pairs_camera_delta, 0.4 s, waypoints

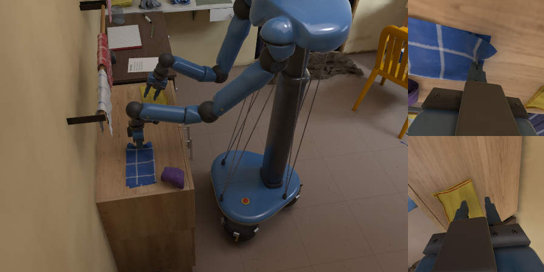R -271 -202 1914, -42 69 59, -90 -25 -35, 40. L -301 46 1783, -1 70 71, -17 -70 69, 2. Base. Camera 2124, 1 -71 -71

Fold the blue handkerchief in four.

R: position x=+0 y=+0 z=+0 rotation rx=-0.1 ry=-0.4 rz=+0.7 | L: position x=+2 y=-6 z=-23 rotation rx=+6.4 ry=-0.6 rz=+0.6 grip=-2 | base forward=+0 left=+0 turn_left=+0.0
